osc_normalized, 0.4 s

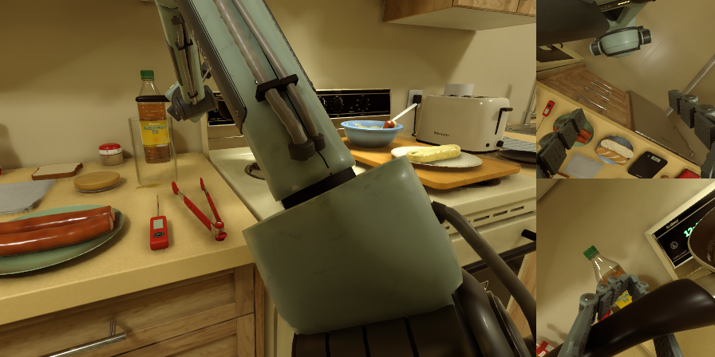R 608 -720 198, 70 -71 -4, -50 -44 -75, 30. L 329 6 360, 0 0 -100, 0 100 0, 116. Camera 104 -88 252, 36 -87 -33, -93 -38 0

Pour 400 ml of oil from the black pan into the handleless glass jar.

[0.049, 0.455, 0.117, 0.010, 0.038, 0.302, 0.58, 0.000, 0.000, 0.000, 0.000, 0.000, 0.000, -1.00]
